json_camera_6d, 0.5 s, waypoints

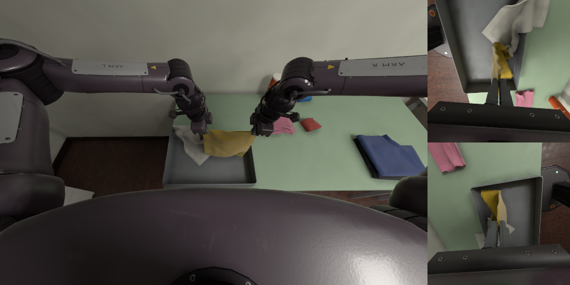R 170 -46 599, -9 36 93, -7 93 -37, 4. L -33 -53 620, 20 38 90, 7 -93 37, 3. Base. Head 0 62. Camera 851, 0 -47 -89
{"right": {"position": [0.170, -0.046, 0.599], "rotation": [0.993, 0.099, 0.060, -0.070, 0.928, -0.366], "gripper": 0.004}, "left": {"position": [-0.033, -0.053, 0.620], "rotation": [-0.977, 0.005, 0.211, 0.075, -0.926, 0.370], "gripper": 0.003}, "base": [0.000, 0.000, 0.000], "head": [0.001, 1.082]}

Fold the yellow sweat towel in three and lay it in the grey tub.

{"right": {"position": [0.171, -0.003, 0.607], "rotation": [0.993, 0.109, 0.055, -0.080, 0.921, -0.382], "gripper": 0.006}, "left": {"position": [-0.032, -0.012, 0.629], "rotation": [-0.980, -0.004, 0.201, 0.083, -0.918, 0.387], "gripper": 0.000}, "base": [0.000, 0.000, 0.000], "head": [0.000, 1.082]}
